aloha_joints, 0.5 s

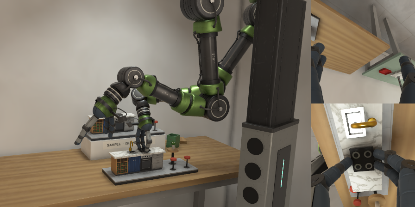R joints -42 23 63 36 -104 67, 400 155 124, -1 0 -100, 93 -36 -1, 36, tips 0 -27 145, 12 25 147, -12 26 146. L joints 66 -17 131 -6 -69 -137, 263 541 273, 40 7 -91, -17 98 0, 126, tips 0 75 145, 12 -74 147, -12 -74 147. Torso joints 837. Base. Camera -629 1223 580, 66 -73 -17, -73 -68 4
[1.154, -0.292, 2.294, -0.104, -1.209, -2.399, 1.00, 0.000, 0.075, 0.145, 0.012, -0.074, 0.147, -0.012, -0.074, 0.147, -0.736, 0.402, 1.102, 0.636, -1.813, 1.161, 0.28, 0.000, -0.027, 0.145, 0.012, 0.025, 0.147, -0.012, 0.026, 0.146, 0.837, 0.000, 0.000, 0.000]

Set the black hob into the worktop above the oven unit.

[1.154, -0.292, 2.294, -0.104, -1.209, -2.398, 1.00, 0.000, 0.075, 0.145, 0.012, -0.074, 0.147, -0.012, -0.074, 0.147, -0.736, 0.400, 1.107, 0.636, -1.815, 1.162, 0.36, 0.000, -0.033, 0.146, 0.012, 0.032, 0.147, -0.012, 0.031, 0.146, 0.837, 0.000, 0.000, 0.000]
